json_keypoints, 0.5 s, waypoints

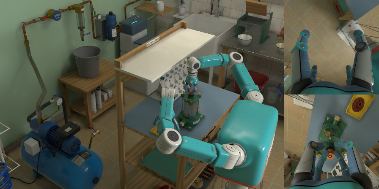R 452 -287 270, 1 0 -100, 87 -50 1, 22, tips 0 -17 123, 18 0 123, 0 18 123, -18 0 123. L 416 179 312, 0 0 -100, 0 -100 0, 126, tips 0 73 123, 73 0 123, 0 -73 123, -73 0 123. Base. Camera -156 1532 1486, 39 -74 -55, -88 -47 0
{"right": {"points": [450.7, -287.0, 389.7, 433.8, -276.4, 269.5, 470.4, -297.4, 269.9], "thumb": [0.0, -17.4, 123.3], "index": [18.0, 0.0, 123.3], "middle": [0.0, 18.2, 122.9], "ring": [-18.2, 0.0, 123.3]}, "left": {"points": [416.6, 179.3, 431.9, 416.5, 106.3, 311.9, 416.5, 252.4, 312.0], "thumb": [0.0, 72.7, 123.1], "index": [72.8, 0.0, 123.1], "middle": [0.0, -72.8, 123.1], "ring": [-72.8, 0.0, 123.1]}, "base": [0.0, 0.0, 0.000]}

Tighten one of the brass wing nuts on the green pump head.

{"right": {"points": [435.3, -274.5, 370.5, 414.1, -274.2, 250.6, 455.9, -273.5, 250.5], "thumb": [0.0, -17.4, 122.5], "index": [18.5, 0.0, 123.1], "middle": [0.0, 18.3, 122.9], "ring": [-19.0, 0.0, 123.9]}, "left": {"points": [416.6, 179.1, 432.1, 416.6, 106.1, 312.0, 416.6, 252.2, 312.1]}, "base": [-0.2, -0.1, 0.000]}
